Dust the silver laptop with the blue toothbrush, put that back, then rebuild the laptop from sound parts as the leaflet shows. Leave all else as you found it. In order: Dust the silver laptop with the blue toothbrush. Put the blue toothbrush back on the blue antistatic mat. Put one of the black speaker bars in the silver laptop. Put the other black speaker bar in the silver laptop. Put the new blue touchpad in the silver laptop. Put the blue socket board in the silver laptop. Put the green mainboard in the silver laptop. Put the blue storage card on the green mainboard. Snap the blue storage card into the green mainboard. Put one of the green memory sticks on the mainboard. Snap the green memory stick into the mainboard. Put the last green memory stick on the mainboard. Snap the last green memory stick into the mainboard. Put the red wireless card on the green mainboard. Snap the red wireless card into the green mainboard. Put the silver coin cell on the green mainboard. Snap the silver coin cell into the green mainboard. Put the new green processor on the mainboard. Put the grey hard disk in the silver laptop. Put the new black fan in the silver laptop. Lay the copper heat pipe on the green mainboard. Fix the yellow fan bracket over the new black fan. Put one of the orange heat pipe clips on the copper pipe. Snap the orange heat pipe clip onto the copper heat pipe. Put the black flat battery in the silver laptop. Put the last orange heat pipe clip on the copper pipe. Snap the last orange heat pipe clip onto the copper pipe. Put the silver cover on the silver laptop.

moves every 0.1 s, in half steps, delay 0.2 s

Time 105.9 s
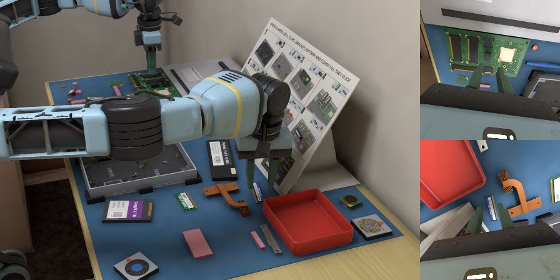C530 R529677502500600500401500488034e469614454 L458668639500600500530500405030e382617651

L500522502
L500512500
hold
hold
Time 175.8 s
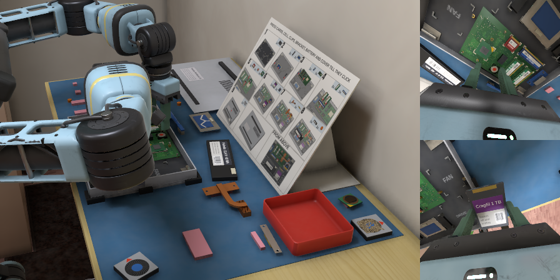C530 R453669504500600500517500401069e469605429 L470668558500600498423501563039e414616613

R468502577500478500500 L506500550500428500496
R479512553502486500500 L506500548500430500500
R487522532502492500500 L506500550502428500495
R495526513500496500500 L506500550502428500500
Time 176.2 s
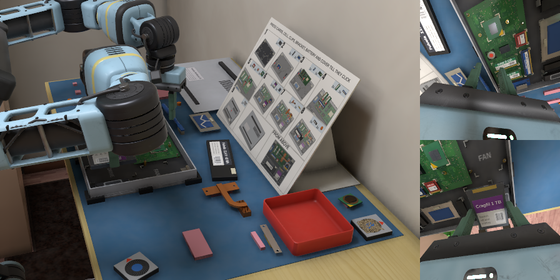C530 R446670520500600500532500405069e470606449 L471668568500600498401501515035e410616618

R497526504500498500500e500506508 L508500551500428498500
R500516500 L506500550500428498500
R500504500 L506500550500428500497e487492514
L506500550500428500500
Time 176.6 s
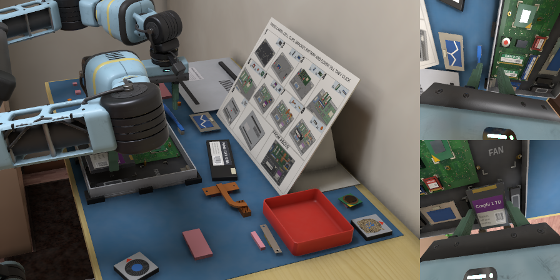C530 R445675522500600500534500406069e471608451 L472668578501600499405501469033e408617621

L508500551500428500500
L506502550500428500500
L506500550500428500500
L506500550500428500500
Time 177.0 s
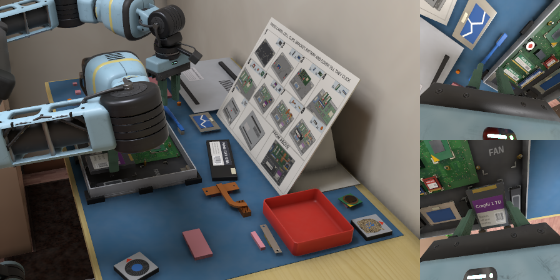C530 R445675522500600500534500406069e471608451 L474668590501600499440500420030e404616624

L508500551500428500496
L506500550500428500500
L506500550500428500495
L506500550502428500500
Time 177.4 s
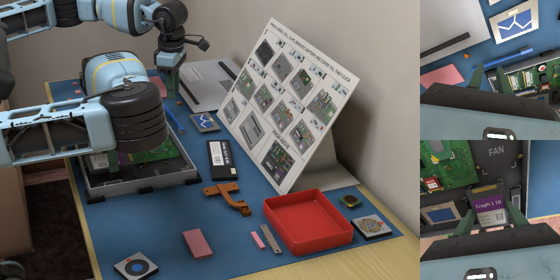C530 R445675522500600500534500406069e471608451 L476668599500600499482500402026e403616626

L506500548502430500500
L505500544500436500500e500492502
L504502538500446500500
L502512527500462500500
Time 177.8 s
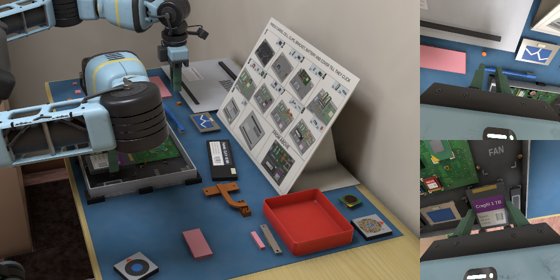C530 R445675522500600500534500406069e471608451 L477669611500600500540500408024e401616627

L503526517500476500500
L500534508
L500530502
L500518500
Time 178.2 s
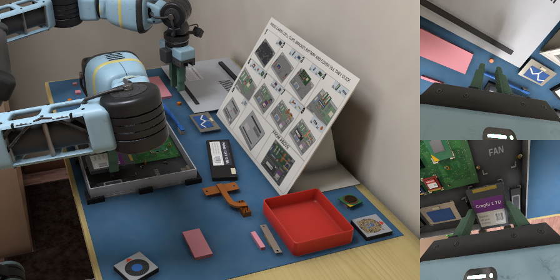C530 R445675522500600500534500406069e471608451 L478673615500600500557500418024e401618627

L500506500
hold
hold
R498508500 L500500500500498500500
R498518502500502502500
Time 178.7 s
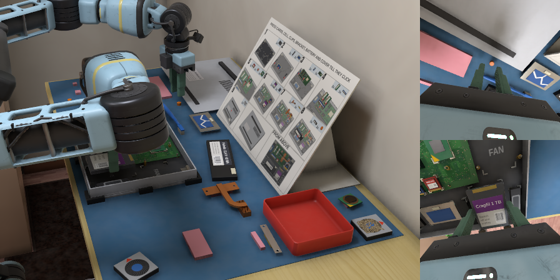C530 R445675522500600500534500406069e471608451 L478675615500600500557500418024e401619627

R498526502
R500526500
R500520500
R500512500
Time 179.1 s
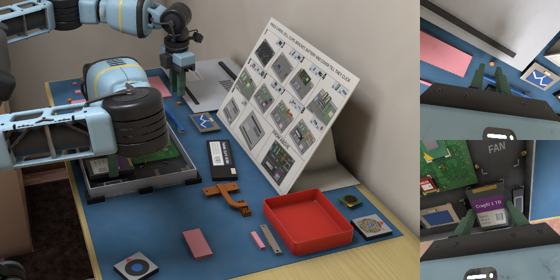C530 R445680522499600499534500406069e471611452 L478675615500600500558500418024e401619627

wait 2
R500500500
hold
R500502500500500500510
R500502500500500500506
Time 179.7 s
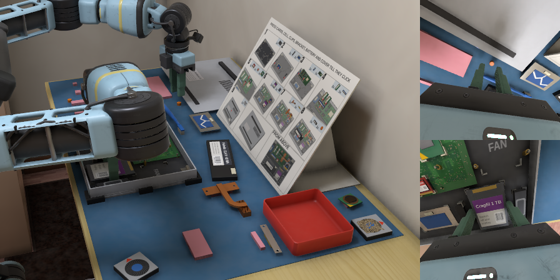C530 R445681522499600500534500406069e471612452 L478675615500600500558500418024e401619627

R500498500
R500486500
R500470500
R501452496500502500500
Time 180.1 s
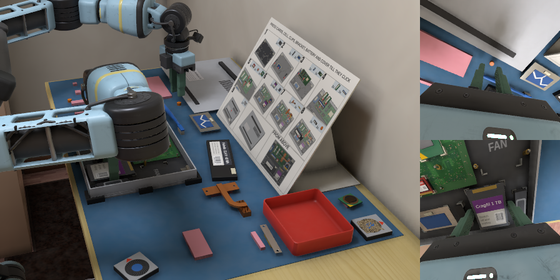C530 R445681522499600500534500406075e471612452 L478675615500600500558500418024e401619627

R504442489500506500500
R511458468500514500500
R518480444500522500500e497484438
R525494421500534500500e494492413
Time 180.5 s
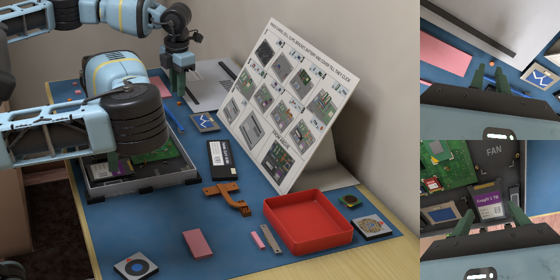C530 R445672521499600500532500405075e471607450 L478675615500600500558500418024e401619627

R530498404500542500500e486496393
R535500393498546500500
R533500390498548500497
R533498392498548500500
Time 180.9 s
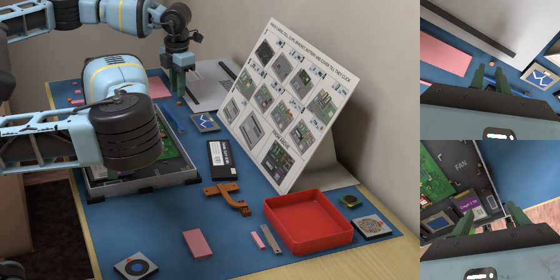C530 R451670503499600501505501400075e467606425 L478676615500600500558500418024e401619628

R535500391500548500500e447510383
R535500393500546500500
R535500391498548500500
R535502391498548500500
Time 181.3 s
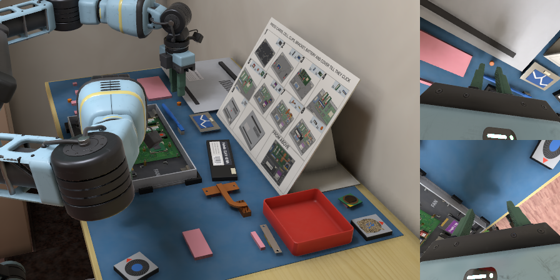C530 R457669482499600501474500404072e460608406 L478675615500600500558500418024e401619628

R535500393498546500500
R531498402498542500500
R525500417498536500500
R521512441498526498500
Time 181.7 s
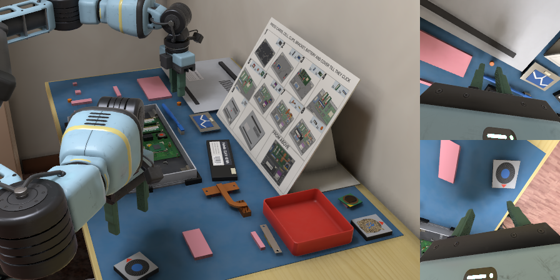C530 R464669456499600501439500421072e440615381 L478675615500600500558500418024e401619627

R514526464498516500500
R506532483498508500500
R501530494
R500518500
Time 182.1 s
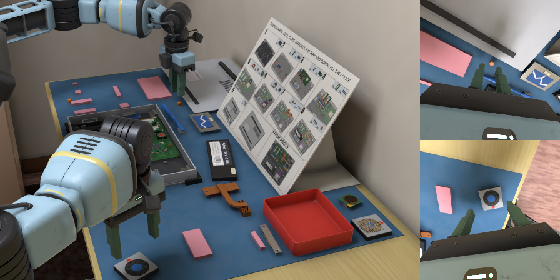C530 R468673445500600500426500433072e434618377 L478675615500600500558500418024e401619627

hold
hold
hold
R498508500
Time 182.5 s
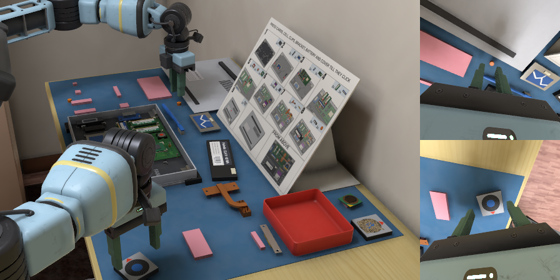C530 R468676445500600499426500433072e434619377 L478675615500600500558500418024e401619627

R498520500502500500500
R496530499
R498536500
R500530500
R500520500500500500460
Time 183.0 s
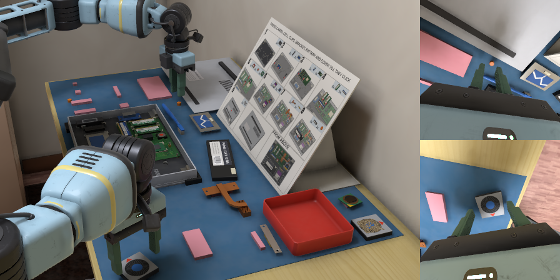C530 R467681445500600500426500433072e434620376 L478675615500600500558500418024e401619627

R500508500500500500460
R500502500500500500460
R500500500500500500490
R500498500500500500490
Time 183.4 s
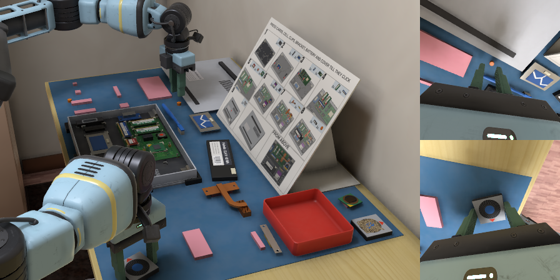C530 R467684445500600500426500433059e434621376 L478675615500600500558500418024e401619627

R500488500500500500490
R500470500
R498444500e496484497
R500428502500502500500e500478500 Le500496500
R501440515500510500500
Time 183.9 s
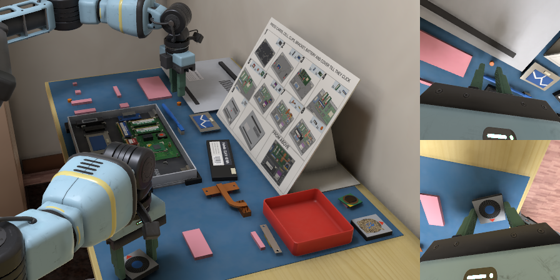C530 R467682445500600500426500433059e433620376 L478675615500600500558500418024e401619627

R502462531500522500500
R501482553500536500500
R502496570500550500500
R504502580500558500500
